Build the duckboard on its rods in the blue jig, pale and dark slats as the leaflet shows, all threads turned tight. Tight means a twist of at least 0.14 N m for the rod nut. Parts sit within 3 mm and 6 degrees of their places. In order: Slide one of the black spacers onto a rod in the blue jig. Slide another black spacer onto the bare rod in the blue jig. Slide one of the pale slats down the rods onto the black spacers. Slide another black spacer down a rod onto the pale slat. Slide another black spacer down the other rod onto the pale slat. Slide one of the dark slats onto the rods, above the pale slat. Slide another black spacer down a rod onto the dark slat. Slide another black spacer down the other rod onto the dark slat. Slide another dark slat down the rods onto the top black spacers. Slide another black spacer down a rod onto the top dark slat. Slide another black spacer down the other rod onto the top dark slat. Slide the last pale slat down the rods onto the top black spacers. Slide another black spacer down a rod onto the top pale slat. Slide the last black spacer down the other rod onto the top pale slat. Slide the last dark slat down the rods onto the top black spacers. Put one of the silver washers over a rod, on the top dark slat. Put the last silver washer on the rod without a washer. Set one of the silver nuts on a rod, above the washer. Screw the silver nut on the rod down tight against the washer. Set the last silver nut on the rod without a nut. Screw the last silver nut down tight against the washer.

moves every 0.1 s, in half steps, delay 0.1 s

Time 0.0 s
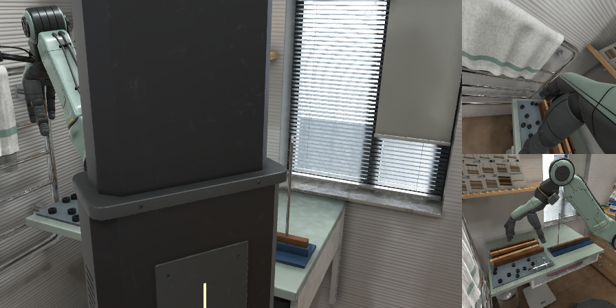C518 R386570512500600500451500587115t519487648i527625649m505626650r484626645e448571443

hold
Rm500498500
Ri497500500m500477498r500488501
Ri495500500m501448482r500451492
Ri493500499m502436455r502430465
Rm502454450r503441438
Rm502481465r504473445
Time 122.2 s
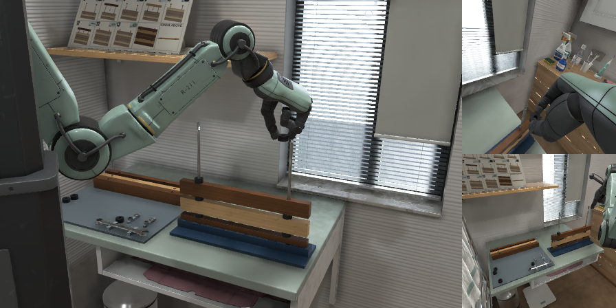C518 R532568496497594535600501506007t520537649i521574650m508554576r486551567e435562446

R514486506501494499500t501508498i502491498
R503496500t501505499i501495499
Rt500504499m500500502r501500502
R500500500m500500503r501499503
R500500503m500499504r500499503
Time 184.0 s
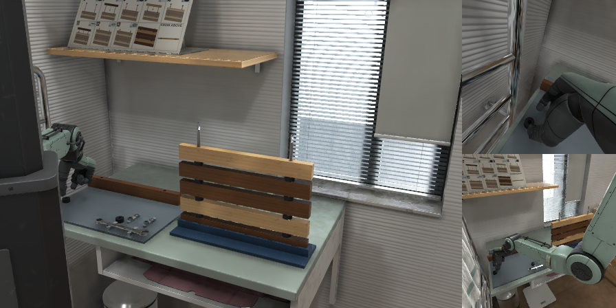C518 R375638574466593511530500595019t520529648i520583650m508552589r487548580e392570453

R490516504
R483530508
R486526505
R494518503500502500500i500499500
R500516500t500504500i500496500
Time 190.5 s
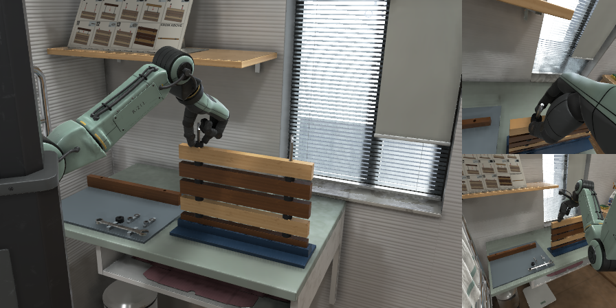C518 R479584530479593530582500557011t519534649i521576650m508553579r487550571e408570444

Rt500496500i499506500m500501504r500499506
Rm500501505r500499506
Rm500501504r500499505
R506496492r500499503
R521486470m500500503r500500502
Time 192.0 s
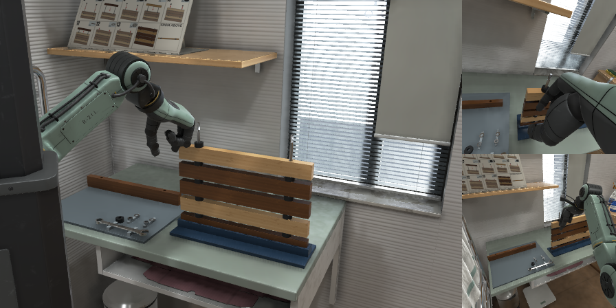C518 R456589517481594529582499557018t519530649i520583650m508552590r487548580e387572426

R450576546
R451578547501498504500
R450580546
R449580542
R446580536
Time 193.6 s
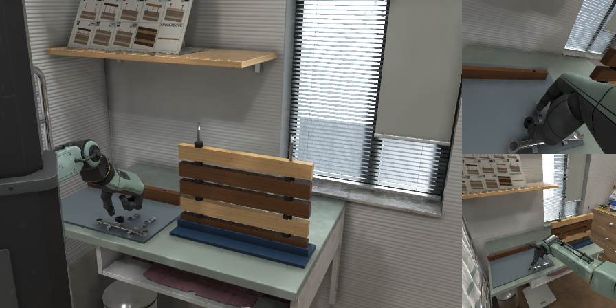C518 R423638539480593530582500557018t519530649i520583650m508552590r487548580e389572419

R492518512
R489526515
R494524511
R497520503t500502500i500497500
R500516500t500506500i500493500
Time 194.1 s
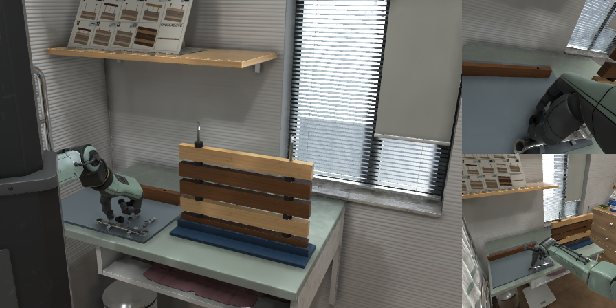C518 R422643541480593529582500557018t519530649i520583650m508552590r487548580e390572422

R500512500t500509500
Rt500504500i501494500
Rt500504500i501494500
Rt500505500
Rt500503499i500497499m500500499
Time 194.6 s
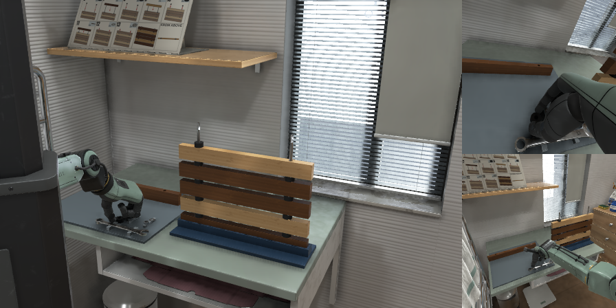C518 R421645541479593530582500557009t519535649i521575651m508552590r487548580e390572423

Rt501507498i501494498m500500497r500500498
Rt501511497i501491497m500499496r500500496
R500490500t501511497m500500496
R503460500t501512497i501491497m500500496r500500496
R510432496t501508498i501493498m500500496r500500497
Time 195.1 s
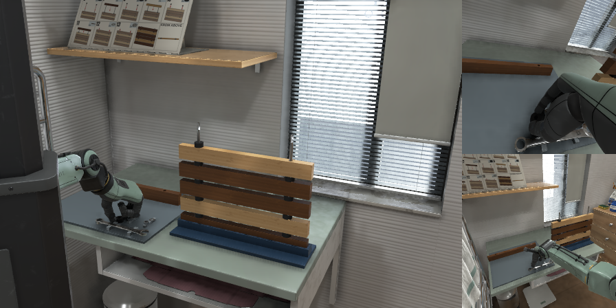C518 R422643541479593529582500557007t520537649i521573650m508552585r487548576e390572422

R523416487t500507499i501494499m500500496r500500497
R538410479t500508498i501493498m500500496r500501497
R548410478i501492498m500500496r500501497
R550414478t501510497i501490497m500500496r500501497
R551414475t502511497m500501497r500501497
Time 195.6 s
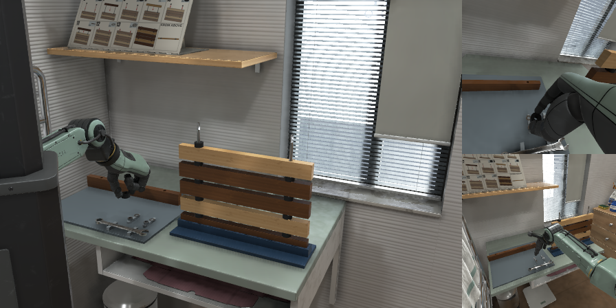C518 R429622537480593530582500557007t519537649i521573650m508552580r487549571e388572419

R551412475m500501498
R552412477m500501498r500501498
R553412475t501511497i502490497m500501499r500502499
R555414474
R558418474
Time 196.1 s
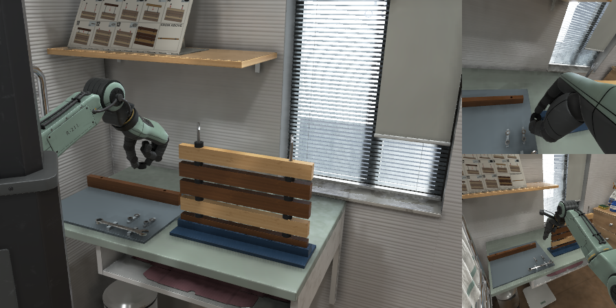C518 R444595529479593530582500557007t520537649i521573650m508554576r487551568e388572425

R565422473
R571428470
R578436469
R584446467
R589454464
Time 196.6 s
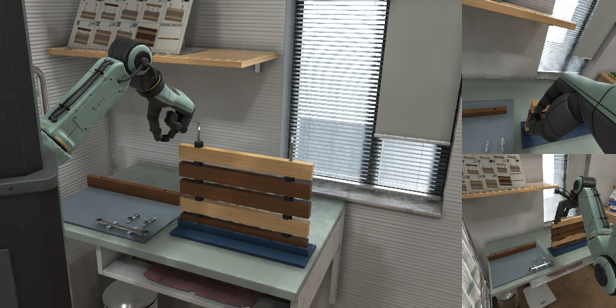C518 R463576521479593530582500557007t520537649i522573650m508554576r487552568e400572437

R592462464
R593468466
R593474466499500499500
R595476464
R596480466
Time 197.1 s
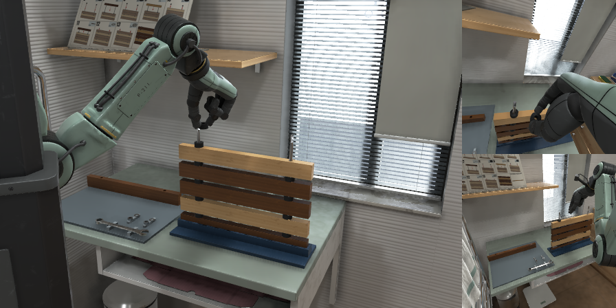C518 R489567511479593530582500557007t520537649i522573650m508554576r487552568e420568444

R598488467
R599494469
R599498472
R597502473
R599506475
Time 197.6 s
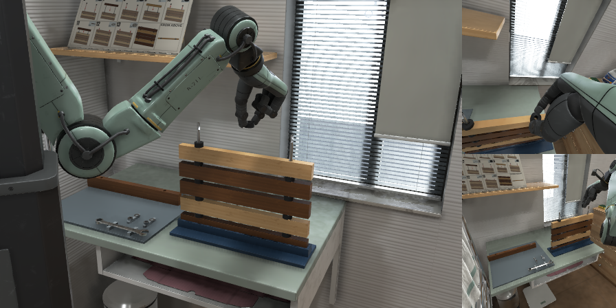C518 R516564502479593529582501557007t520537649i522573650m508554576r487552568e440560444

R589508478
R567508482
R543504488
R519502497
Rt501509498i500491498
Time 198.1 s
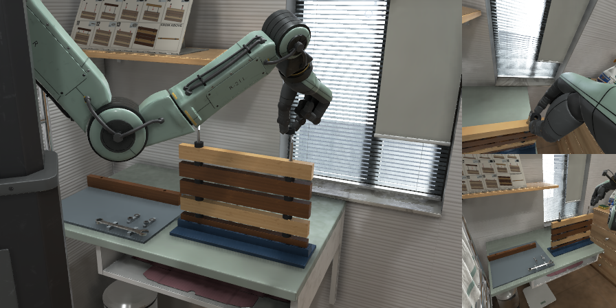C518 R535566497479593530582500557007t520537649i522573650m508554576r487552568e450553443

Rt501506499i500495499
Rt501505499m500499502r500499501
R500500506m500499503r500499502
R501502518m500499503r500499503
R502504528m500500503r500499503
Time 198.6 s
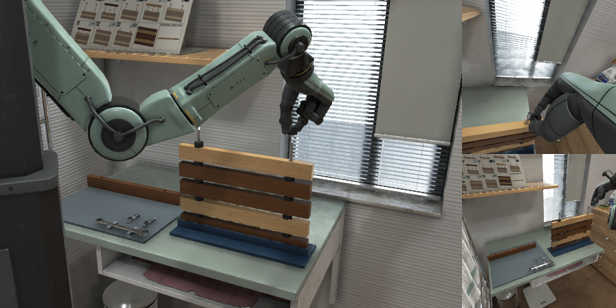C518 R535566497480593530582500557007t520537649i521574651m508553577r487551569e450554443

R503504530
R502504523
R501506510
R499508501
R499512499
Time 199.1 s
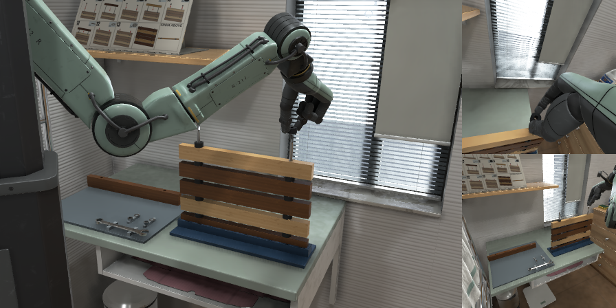C518 R536568503480593529582500557007t520537649i521574651m508553580r487550571e450553446

R499524499
R500550500
R500566500
R500562500t500506499i501494498
R499546499t500504499i501496499
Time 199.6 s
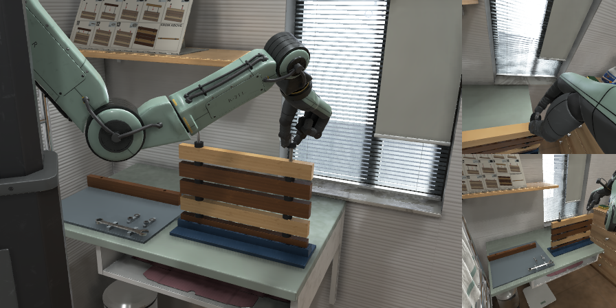C518 R536580503479593529582500557007t520537649i521574651m508553580r487550571e446556445

R497524500t500501500i500499500
R499508501t500499500i499501500
hold
Rt500499500i500501500
Rt501499500i500501500
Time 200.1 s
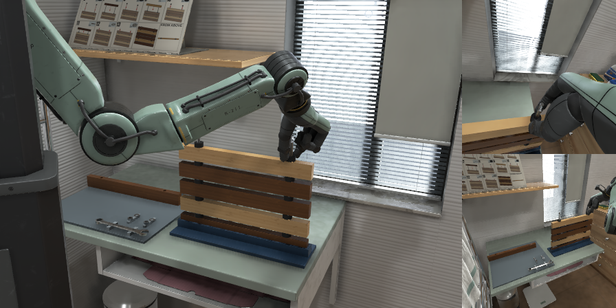C518 R536584503480593529582500557010t520535649i521575651m508553580r487550571e445556445

Rt501496500i500505500
Rt500493500i499508500m500500503r500499503
Rt499495500m500501504r500499506
Ri499503499m500501504r500499506
Rm500500503r500499504
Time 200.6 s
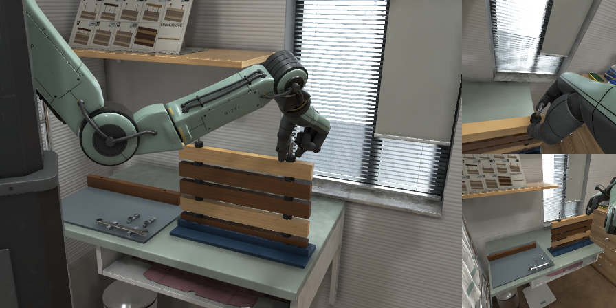C518 R536584503480593529582500557020t520529649i520583651m508554584r487549576e445557445

R508496488m500500503r500499503
R523484466
R530470456500498500500m500500502r500500501
R526460466499496499500m500500502
R509452492496492496500
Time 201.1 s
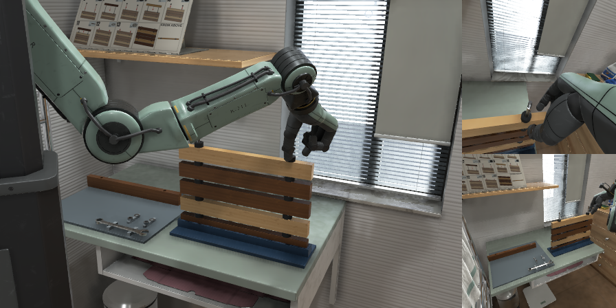C518 R540581497480593529582500557020t519529649i520583650m508554587r487548580e449555443

R485436525493488493500m500499502
R468424548492484491500
R464418555491484490500
R461422555491484490500
R461430552493484493500
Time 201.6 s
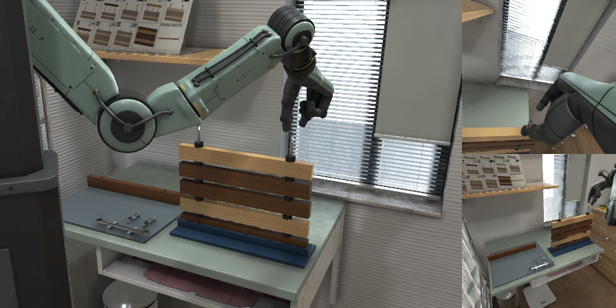C518 R535561505485597520574497568019t519529649i520583650m508552590r487548580e453550450

R457440551495484494500
R451454550493488495500
R444470551494490497500
R437482552497492497500
R431496549497494497500
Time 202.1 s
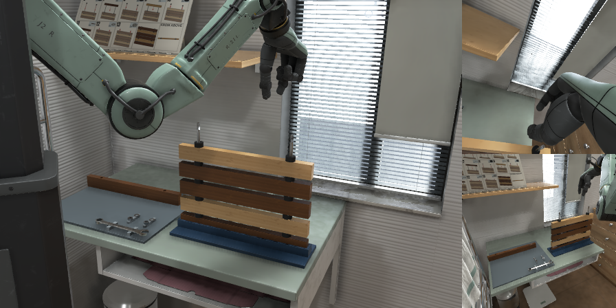C518 R523549518488598513566498575019t519529649i520583650m508552590r487548580e453548457

R424510551
R417526549
R416538547501500501500
R416544544503502503500
R415548543503504503500
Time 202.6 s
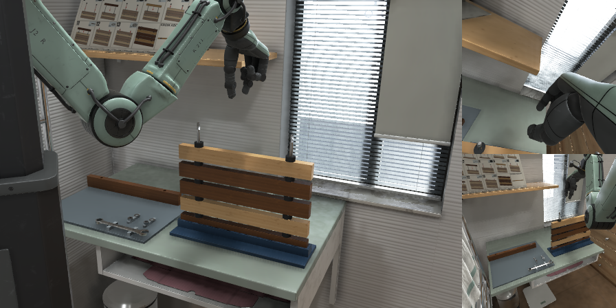C518 R502553532489599512564497577019t519529649i520583650m508552590r487548580e440555463

R416548542
R416550542501502501500
R417550543501502504500
R419552545
R420554546
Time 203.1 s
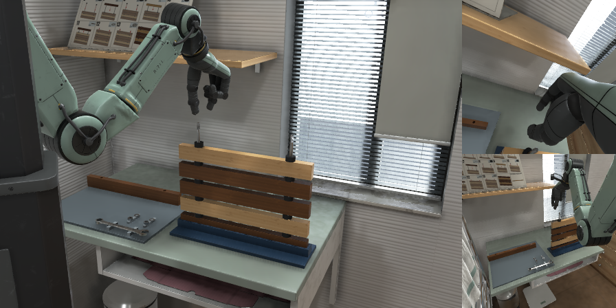C518 R479566544488598514566498575019t519529649i520583650m508552590r487548580e422563461

R420558546501500499500
R423560546500498497500
R426562546499496499500
R430564548499496499500
R433566551499494496500
